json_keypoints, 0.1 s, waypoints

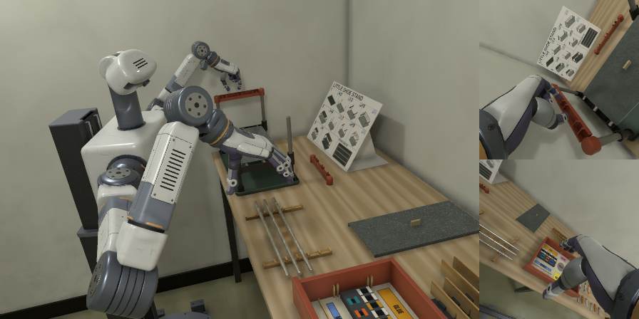R 410 -325 1184, 5 3 -100, 95 29 6, 96, tips 15 -12 123, 21 106 124, 4 106 125, -13 107 122, -28 104 102. L 287 683 1123, 6 29 -96, -100 4 -6, 19, tips 15 -23 124, 15 -70 126, 7 -43 74, -10 -40 66, -21 -39 59. Base. Camera 453 -1036 1572, -9 90 -42, 99 5 -11
{"right": {"points": [403.9, -328.5, 1303.8, 355.1, -341.6, 1180.5, 465.8, -307.7, 1187.7], "thumb": [15.0, -12.1, 123.1], "index": [21.1, 105.6, 124.2], "middle": [4.0, 106.3, 125.3], "ring": [-12.5, 106.7, 121.6], "little": [-28.1, 104.4, 102.2]}, "left": {"points": [279.5, 648.8, 1237.6, 267.7, 684.1, 1121.8, 306.5, 682.7, 1124.0], "thumb": [14.8, -22.9, 124.4], "index": [15.3, -70.4, 125.6], "middle": [6.7, -43.3, 74.2], "ring": [-9.9, -39.9, 65.5], "little": [-21.3, -38.9, 59.4]}, "base": [0.0, 0.0, 0.000]}

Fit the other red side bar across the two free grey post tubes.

{"right": {"points": [404.4, -328.8, 1303.6, 355.4, -341.2, 1180.2, 466.3, -308.1, 1187.4]}, "left": {"points": [325.6, 595.0, 1212.2, 317.8, 653.2, 1105.8, 354.3, 640.6, 1103.2], "thumb": [14.9, -22.9, 124.4], "index": [15.2, -71.0, 125.6], "middle": [6.6, -43.3, 74.3], "ring": [-9.9, -40.0, 65.1], "little": [-21.1, -39.0, 58.6]}, "base": [-0.3, 0.3, 0.000]}
